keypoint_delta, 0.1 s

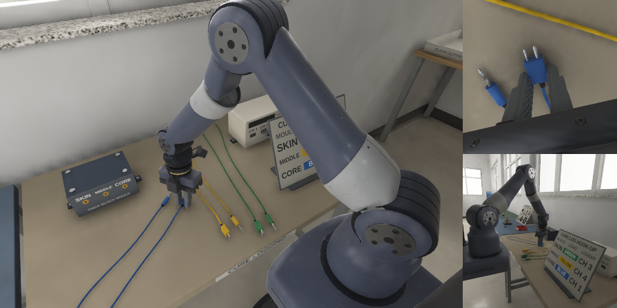R -145 625 496, -3 100 -9, 92 -1 -40, 19. Base. Camera 645, 0 66 75, 100 1 0

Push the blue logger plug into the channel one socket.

R521473521517499490483500508 B500500500
